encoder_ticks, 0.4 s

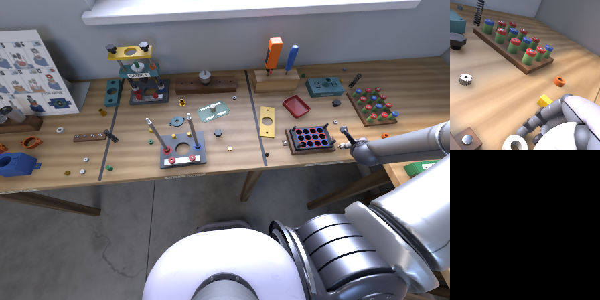R joints 142 54 -30 107 6 31 13, 393 -505 13, 39 10 -91, 26 -97 0, 13, tips 13 21 105, 13 57 105, 5 37 63, -8 34 55. Torso joints 813. Base. Head -6 63. Camera 113 -9 616, 45 -4 -89, -10 -99 0
3667,2666,1708,3266,2111,2400,2199,13,13,21,105,13,57,105,5,37,63,-8,34,55,813,0,0,2048,1983,2764

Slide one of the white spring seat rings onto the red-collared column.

3675,2674,1708,3266,2119,2401,2181,0,13,27,103,14,51,104,5,37,60,-8,34,53,813,0,0,2048,1984,2762
